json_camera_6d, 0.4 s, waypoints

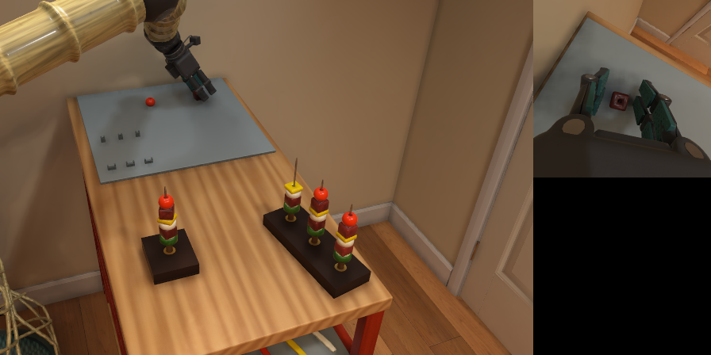R -193 -266 1646, 39 54 75, 56 51 -65, 52. Base. Camera 803, 5 -81 -59
{"arm": {"position": [-0.193, -0.266, 1.646], "rotation": [0.732, -0.673, 0.105, 0.561, 0.508, -0.654], "gripper": 0.052}, "base": [0.000, 0.000, 0.000]}

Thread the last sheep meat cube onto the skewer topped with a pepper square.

{"arm": {"position": [-0.193, -0.266, 1.646], "rotation": [0.732, -0.673, 0.105, 0.561, 0.508, -0.653], "gripper": 0.024}, "base": [0.000, 0.000, 0.000]}
